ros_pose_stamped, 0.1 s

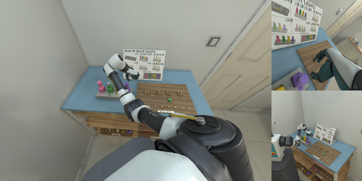R 544 -307 184, 0 0 -100, -9 -100 0, 42, tips 15 18 124, 24 75 126, 6 75 125, -10 41 65, -22 40 59. Base. Head -32 49. Camera 60 -42 680, 56 -34 -76, -52 -85 0
pose: {position: {x: 0.5443, y: -0.3070, z: 0.1835}, orientation: {x: 0.999, y: -0.047, z: -0.002, w: 0.000}}
gripper: {position: 0.0419}
thumb: {thumb_x: 0.0149, thumb_y: 0.0184, thumb_z: 0.1241}
index: {index_x: 0.0239, index_y: 0.0752, index_z: 0.1256}
middle: {middle_x: 0.0062, middle_y: 0.0754, middle_z: 0.1253}
ring: {ring_x: -0.0101, ring_y: 0.0406, ring_z: 0.0654}
little: {little_x: -0.0218, little_y: 0.0395, little_z: 0.0593}
base: {forward: 0.0000, left: 0.0000, turn_left: 0.000}
head: {pan: -0.551, tilt: 0.854}

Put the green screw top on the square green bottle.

pose: {position: {x: 0.5290, y: -0.3608, z: 0.1665}, orientation: {x: 0.999, y: -0.047, z: -0.001, w: -0.001}}
gripper: {position: 0.0417}
thumb: {thumb_x: 0.0150, thumb_y: 0.0184, thumb_z: 0.1241}
index: {index_x: 0.0235, index_y: 0.0758, index_z: 0.1256}
middle: {middle_x: 0.0063, middle_y: 0.0752, middle_z: 0.1251}
ring: {ring_x: -0.0102, ring_y: 0.0401, ring_z: 0.0657}
little: {little_x: -0.0217, little_y: 0.0396, little_z: 0.0592}
